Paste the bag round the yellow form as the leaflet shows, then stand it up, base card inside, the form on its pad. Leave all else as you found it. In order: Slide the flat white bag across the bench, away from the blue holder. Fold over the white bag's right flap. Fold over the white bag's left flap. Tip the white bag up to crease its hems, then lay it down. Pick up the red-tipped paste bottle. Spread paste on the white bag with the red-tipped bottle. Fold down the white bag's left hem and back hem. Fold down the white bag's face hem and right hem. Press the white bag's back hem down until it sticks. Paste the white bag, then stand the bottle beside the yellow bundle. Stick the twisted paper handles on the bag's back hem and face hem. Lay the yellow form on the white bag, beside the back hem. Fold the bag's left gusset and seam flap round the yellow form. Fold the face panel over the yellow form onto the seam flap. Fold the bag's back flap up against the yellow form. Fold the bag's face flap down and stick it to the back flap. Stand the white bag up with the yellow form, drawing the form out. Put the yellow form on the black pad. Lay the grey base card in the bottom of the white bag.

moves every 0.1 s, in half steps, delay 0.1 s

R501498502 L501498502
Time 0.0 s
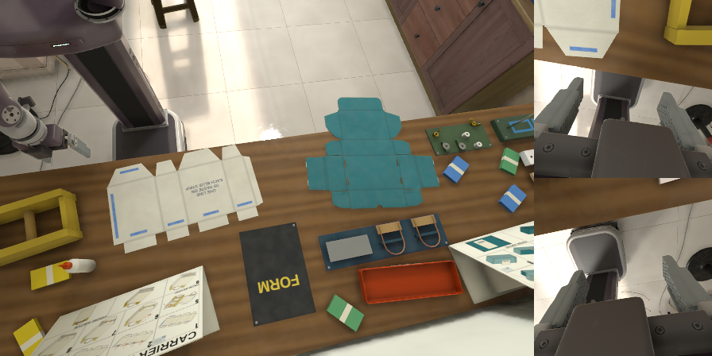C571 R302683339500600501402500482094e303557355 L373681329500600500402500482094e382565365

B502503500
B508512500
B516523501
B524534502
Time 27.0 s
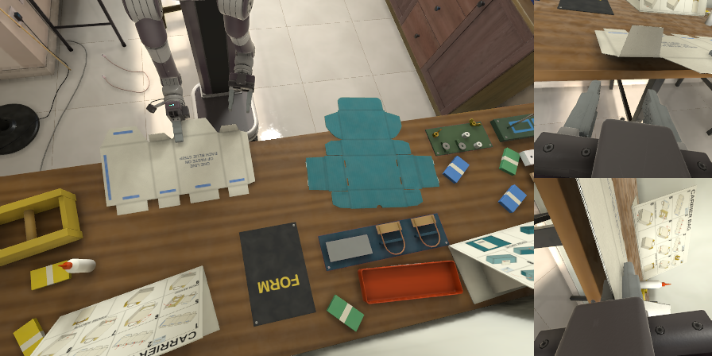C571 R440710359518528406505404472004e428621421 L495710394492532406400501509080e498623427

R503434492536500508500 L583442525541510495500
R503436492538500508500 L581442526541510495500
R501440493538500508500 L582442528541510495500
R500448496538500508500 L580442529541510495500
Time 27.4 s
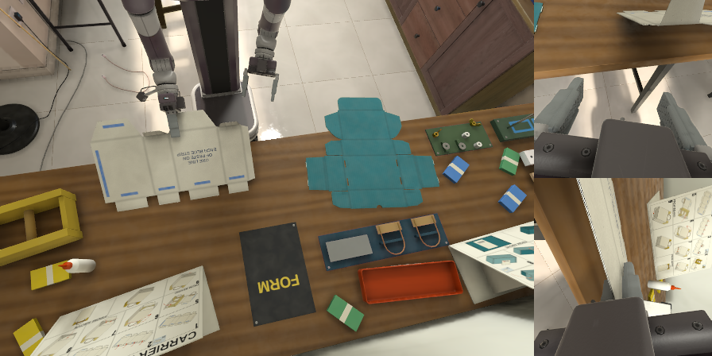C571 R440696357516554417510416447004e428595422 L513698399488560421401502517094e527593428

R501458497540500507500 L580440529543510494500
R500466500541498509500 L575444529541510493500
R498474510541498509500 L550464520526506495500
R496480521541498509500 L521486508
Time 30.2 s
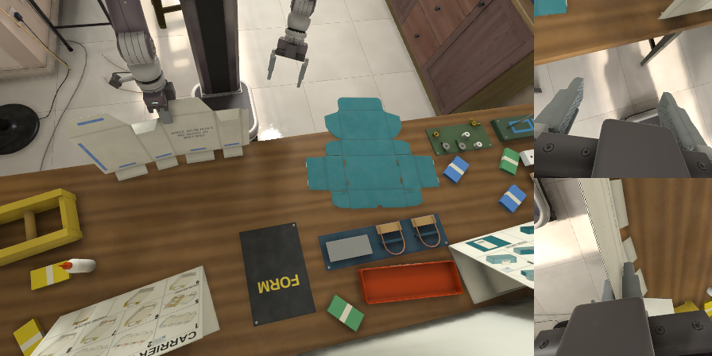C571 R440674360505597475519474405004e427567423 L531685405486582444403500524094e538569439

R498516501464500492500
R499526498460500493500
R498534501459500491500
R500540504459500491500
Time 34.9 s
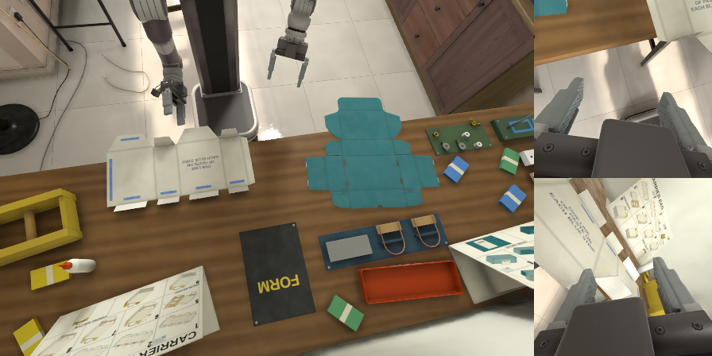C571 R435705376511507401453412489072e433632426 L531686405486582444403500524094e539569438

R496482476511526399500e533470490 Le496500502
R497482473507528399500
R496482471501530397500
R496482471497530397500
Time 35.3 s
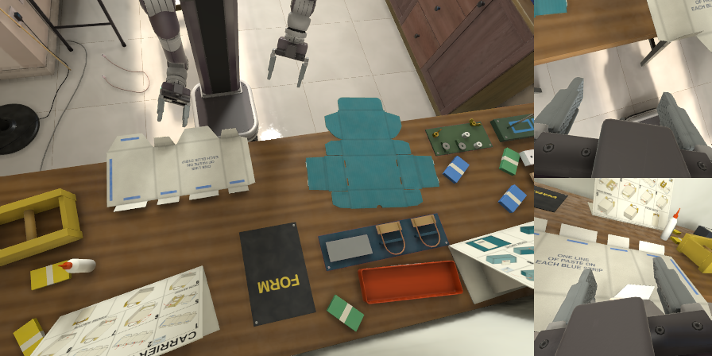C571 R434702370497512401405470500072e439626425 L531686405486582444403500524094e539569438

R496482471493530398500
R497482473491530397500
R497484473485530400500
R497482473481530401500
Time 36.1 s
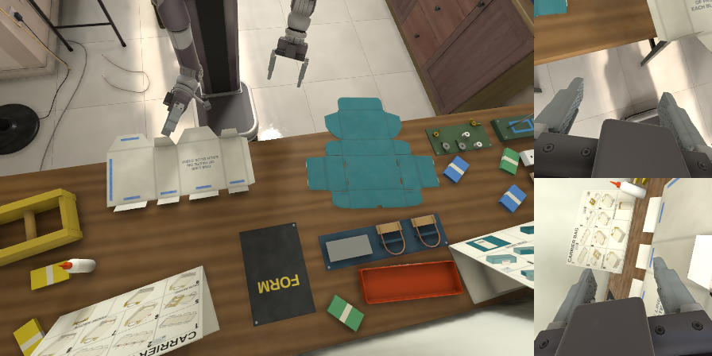C571 R433695357469512406474594521072e444621426 L531686405486582444403500524094e539569438

R496482476462530406500
R496482476458528407500
R497480473455528411500
R497482473453528411500
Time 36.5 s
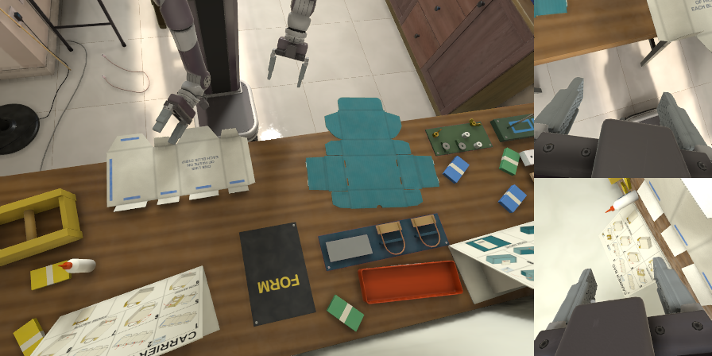C571 R432691351456510411544589489072e445622426 L531686405486582444403500524094e539569438

R498482475449526413500
R498480475444524415500
R497484482454520435500e505518491
R497492493478510468500e505508491
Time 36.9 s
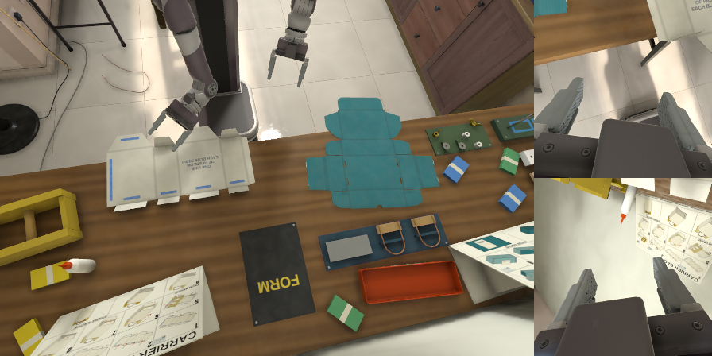C571 R432688345445508417580535451072e445626426 L531686405486582444403500524094e539569438

Re502502495
hold
hold
hold
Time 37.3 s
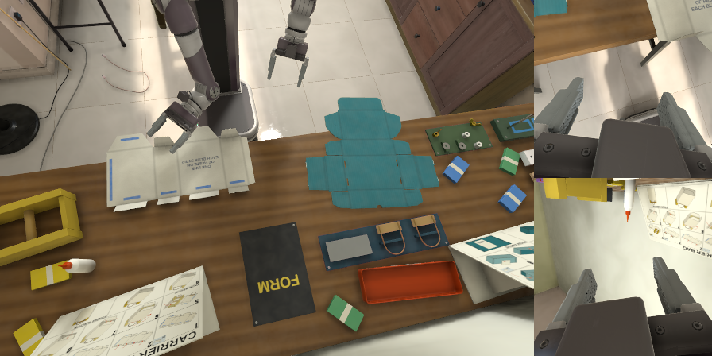C571 R432687344444507418581526447072e446625425 L531686405486582444403500524094e538569438

hold
hold
R497498503
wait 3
B502498500
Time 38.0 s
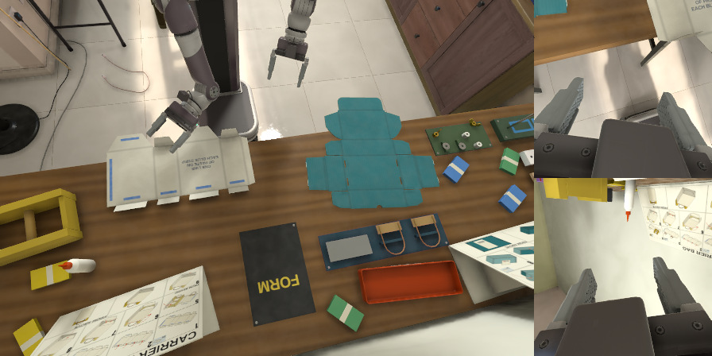C571 R432687345444507418581526447072e446625425 L531686405486582444403500524094e538569438

B508493500
B515486500
R496502495500500500500 B524479501
B531472501
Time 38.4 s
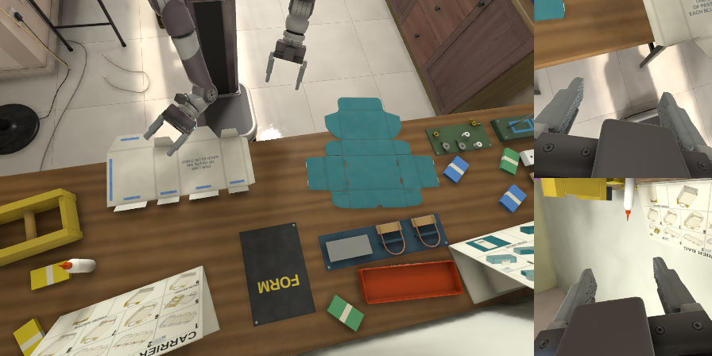C571 R428686338444507418581526447072e441626418 L527685399486581444403500524094e534569431

R496504495 B537467501
B542462500
B547458500
B549456501
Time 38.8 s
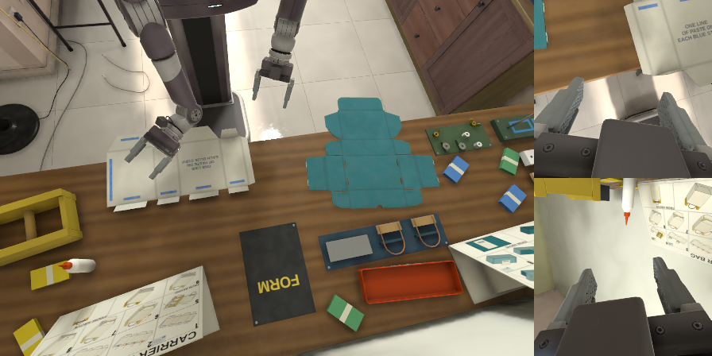C571 R416687317444507418581526447072e429626397 L515685378486582444403500524094e522569410

B549456501
B548457501
B547458501
B543461501
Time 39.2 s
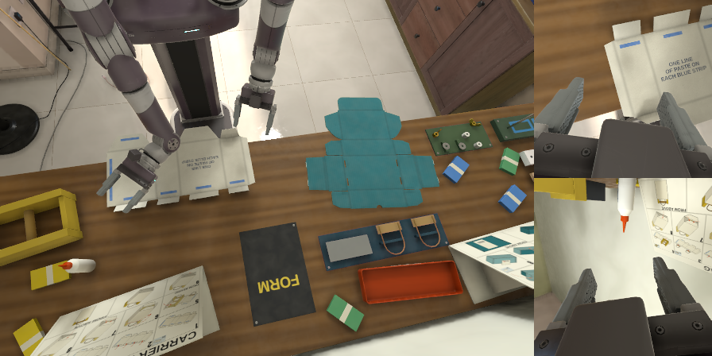C571 R402687291444507417581526448072e415626372 L500686353486582444403500524094e508569386

B539465501
B533471500
B526477500
B519483500
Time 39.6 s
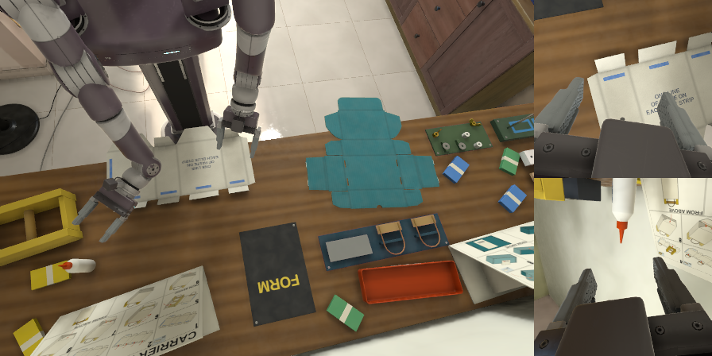C571 R392688274444507417581526448072e405625355 L490686335487582444403500524094e498569369

B511490500
hold
hold
hold
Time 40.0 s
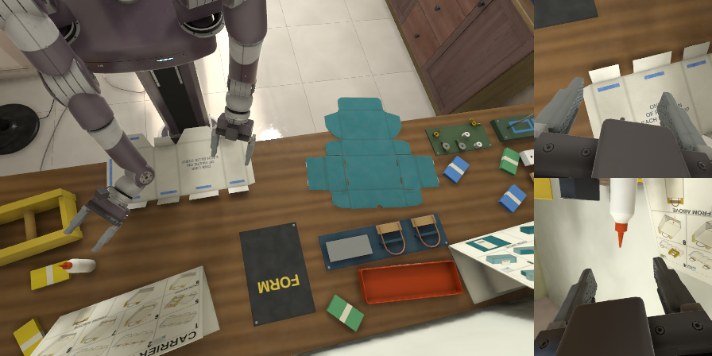C571 R390687271444507417581526448072e403625352 L488685333487582444403500524094e496569366

hold
hold
hold
hold
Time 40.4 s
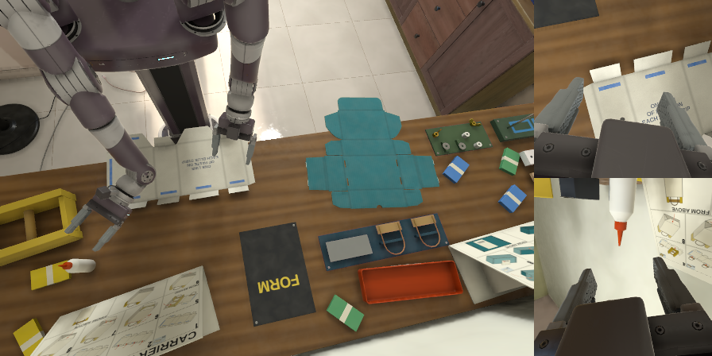C571 R390687271444507417581526448072e403626352 L489686332486582444403500524094e496569366

hold
R479528476485510480500
R459560450473518464500
R452570444478514468500
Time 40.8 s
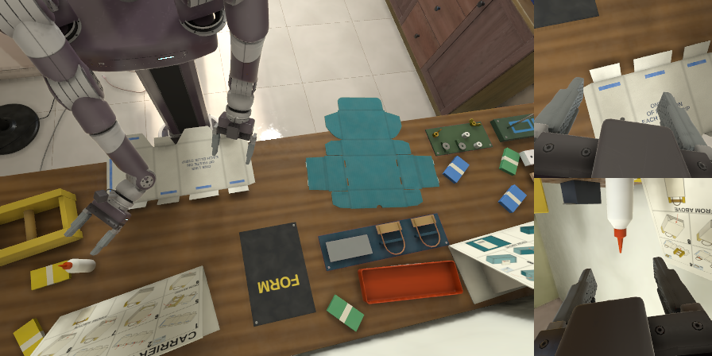C571 R386694266439506421579510440072e402635349 L489685333486582444403500523094e496569366

R457560451488506483500
R462544458494502492500
R467530464
R470518465
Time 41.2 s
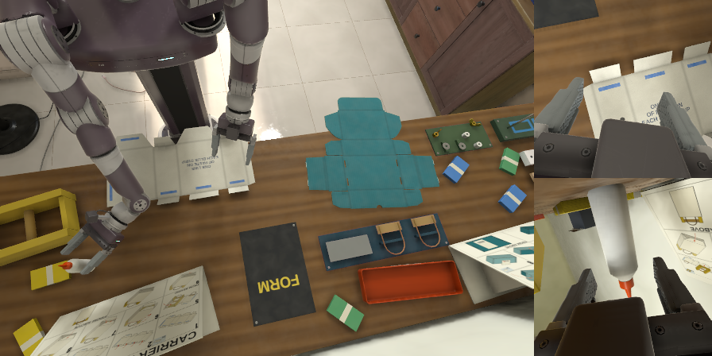C571 R378704255437507423577500437072e397651345 L489685332487582444403500524094e496569366

R471510469
R481504482e500482461 Le501500497
hold
hold
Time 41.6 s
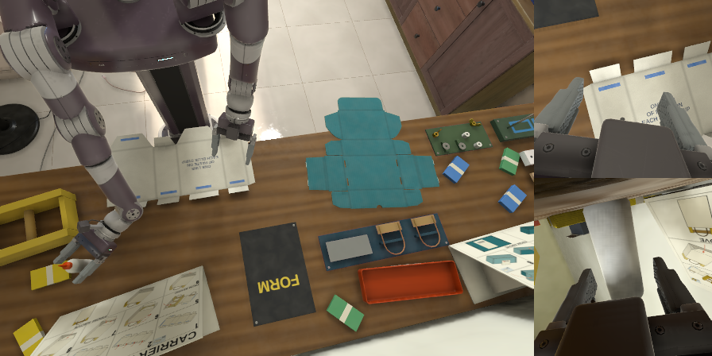C571 R374706251437507422578500437072e396650339 L489686332487582444403500524094e496569366

hold
hold
R498498501
R498498501500500500493
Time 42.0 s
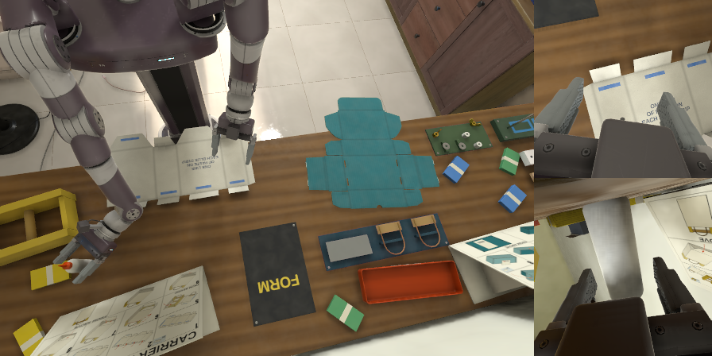C571 R374706251437507422578499437072e396650339 L489685332486582444403500524094e496569366

hold
R499498503500500500493
hold
R499498503500500500493
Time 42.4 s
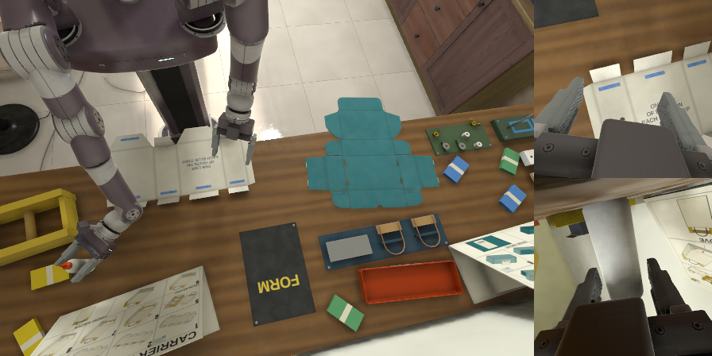C571 R374706251437507422578500437058e396650339 L489686332486582444403500524094e496569366

hold
R498498501500500500493
hold
R499498503500500500493
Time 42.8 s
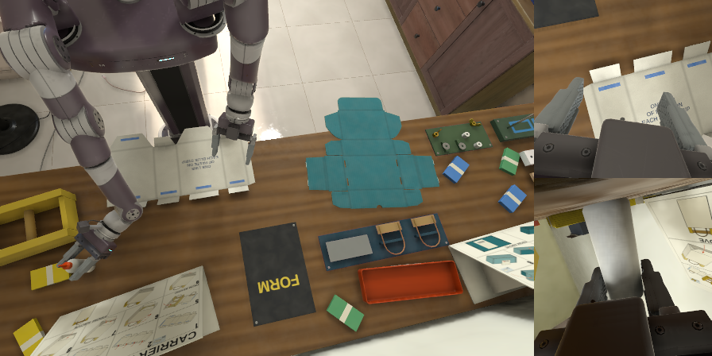C571 R374706251437507422578500437044e396650339 L489686332486582444403500524094e496569366

hold
R499498503500500500493
hold
R499498503500500500493
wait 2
R502458506
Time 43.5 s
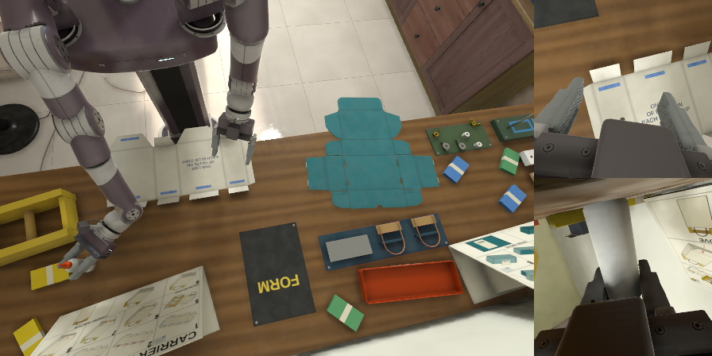C571 R374706251437507422578500437039e396650339 L489686332486582444403500524094e496569366

R506418513
R508400514
R512406517501502502500
R527424521516496513500
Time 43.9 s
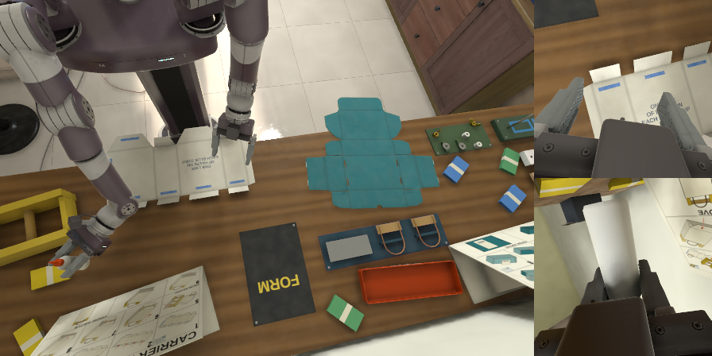C571 R376690253438507422578500438039e398628338 L489686332486582444403500524094e496569366

R542448528535486526500
R560478533553474542500
R572504536563462556500
R578518539564454562500
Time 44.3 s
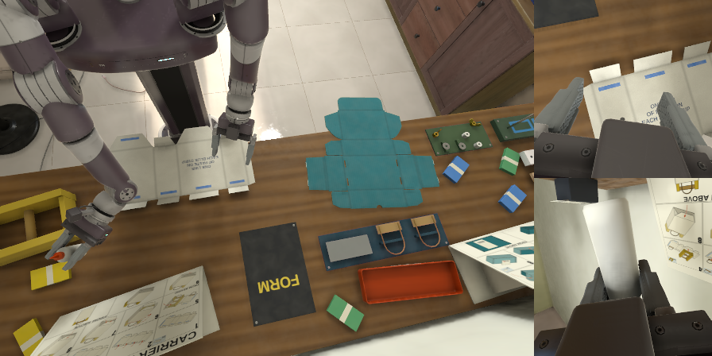C571 R386682259447518418582537455039e403612341 L489686332486582444403500524094e496569366

R580522540558448564500
R583522541553442567500
R584522542549438568500 L498502501
R581524541541436570500 L498518501
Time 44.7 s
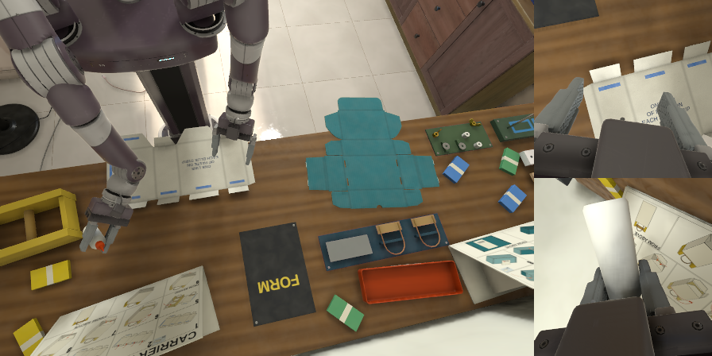C571 R404687268468534412558581510039e408604345 L489686332486582444403500524094e496569365

R584522542534432570500 L498534501
R584522542529430568500 L498542501
R582522543525426568500 L499544503
R580522544518424568500 L499544503
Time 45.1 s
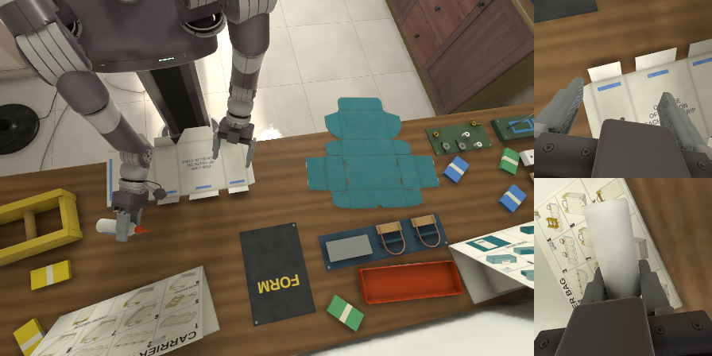C571 R422692276492547412497588547039e413600348 L489694332486582444403500524094e498579361

R581520546511422567500 L498542501
R581520546506420565500 L499542503
R581520546501418563500 L498542501
R581520546494416561500 L498544501
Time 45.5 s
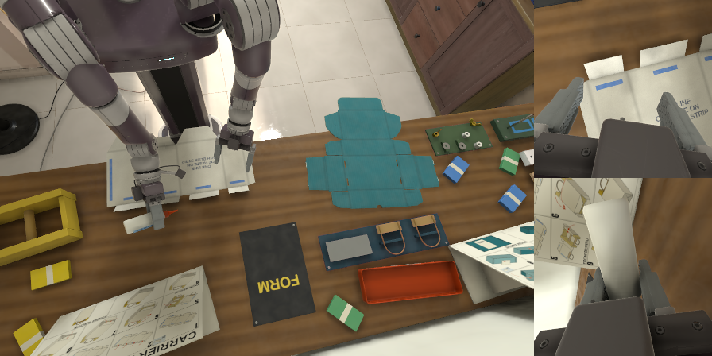C571 R439697286517556419432566531039e417599350 L489704332486582444403500524094e500589358

R579518547490416559500 L498540501
R580518548485414556500 L499524503
R580518548479414553500
R580518550473412549500
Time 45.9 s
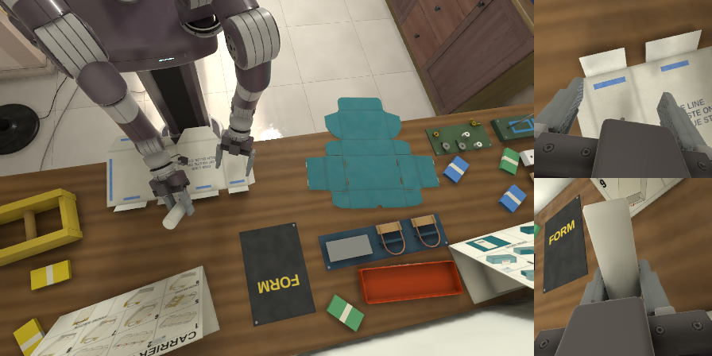C571 R457702295539562432408529474039e421600351 L489711332486582444403500524094e501595357

R573516547472416542500
R543508529482448525500
R514502512495480509500
hold
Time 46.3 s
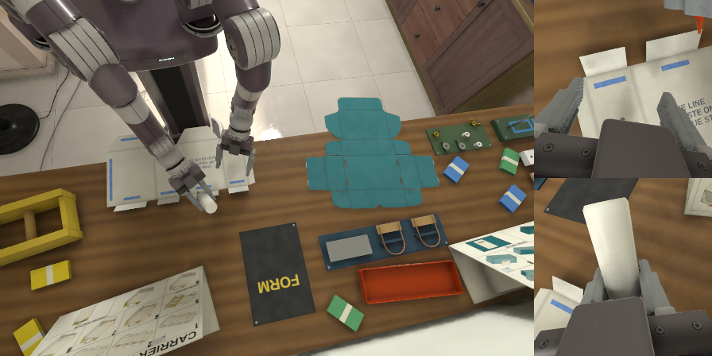C571 R469705302552564444427500432039e422602351 L489711332486582444403500524094e501595357

hold
hold
hold
L497498499
hold
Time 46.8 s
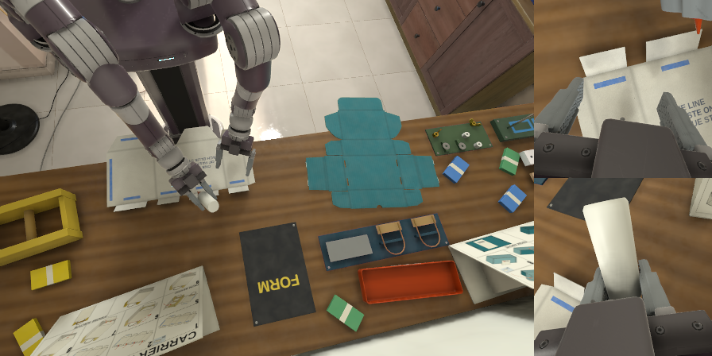C571 R470705303553565445428500431039e422602351 L489711332486582444403500524094e500595357

hold
hold
B496500500
B483500500
B468500499
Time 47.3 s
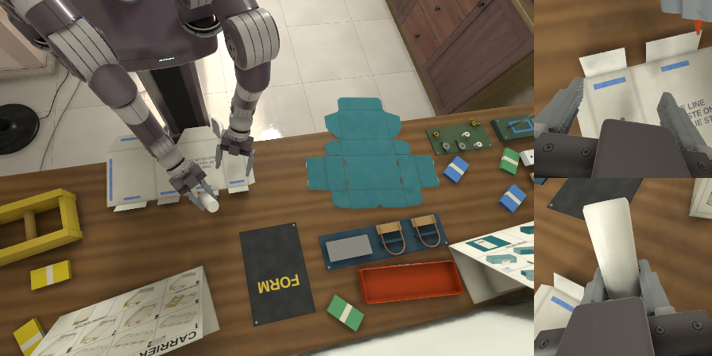C571 R469706303553565445428500431039e422602354 L489711332486582444403500524094e500595360

R497490512497500499500 B459500499
B461500499
B471500499
L500504489 B486500500
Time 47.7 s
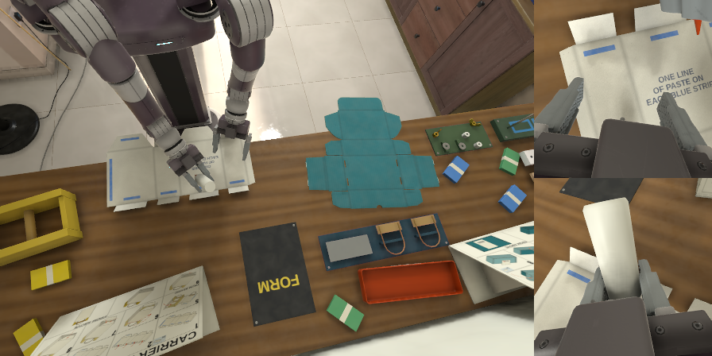C571 R465704322553564444428500431039e418602370 L484710351486581443403500524094e496595375

hold
R501506487
hold
hold
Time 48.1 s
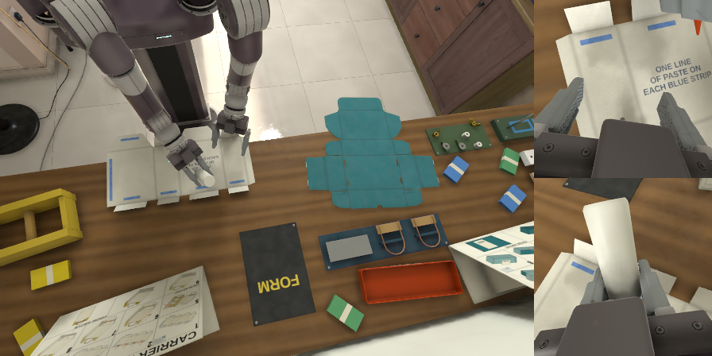C571 R466706320553565445428500431039e418602370 L485711349486582444403500524094e496595375

hold
hold
hold
hold
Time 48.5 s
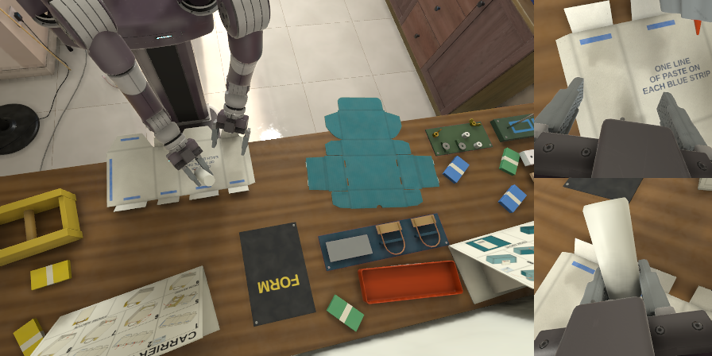C571 R465705322553564444428500431039e418602370 L484711351486582444403500524094e496595376

hold
R542506502496496495500 L499518507
R585514500492490492500 L498538512
R602518500492488491500 L501544508500502500500
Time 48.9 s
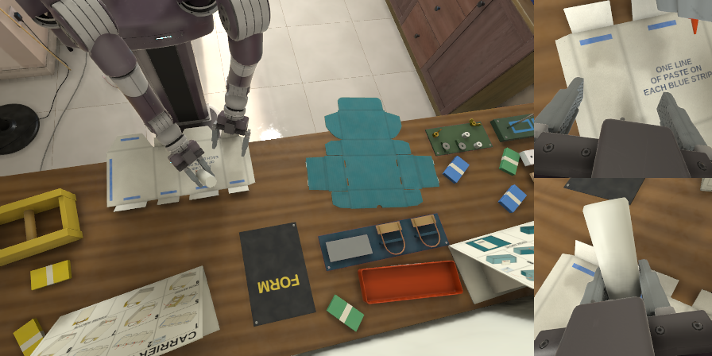C571 R472707321555562445429500430039e422608371 L484714351486582444403500524094e497600375

R605516501492488491500 L501540506
R603516501492488491500 L498532505
R600514500491486489500 L497524503
R588514501493488490500 L497512503
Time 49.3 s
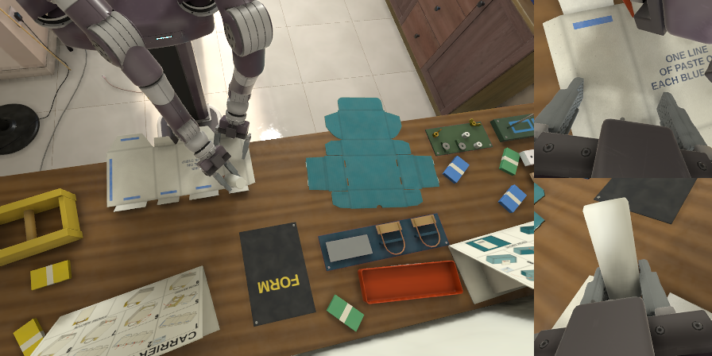C571 R495711320564555446435500424039e428623374 L485722352485582444403500525094e498607375

R572514501494490492500
R544514501
R515512504
R502508504
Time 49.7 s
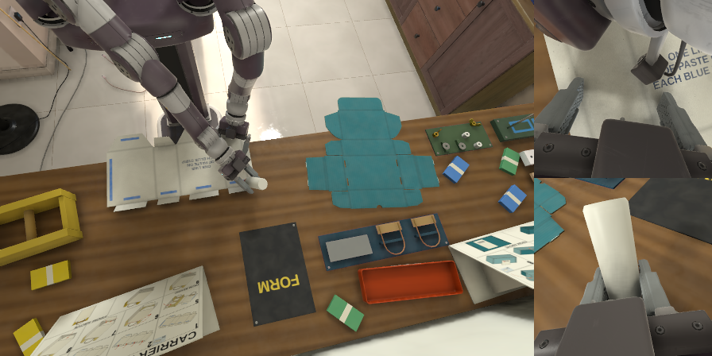C571 R508715319569550448440500420039e430635377 L485723352486582444403501525094e498608375

R496500502
R488498498
R481498497
R477498497
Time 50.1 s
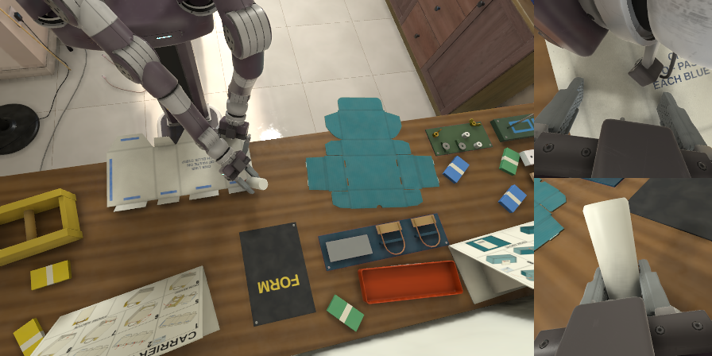C571 R507716319569550448440500420039e429634376 L485723352486581444403501525094e498608375

R477498497
R476498495
R476498495
R477498497
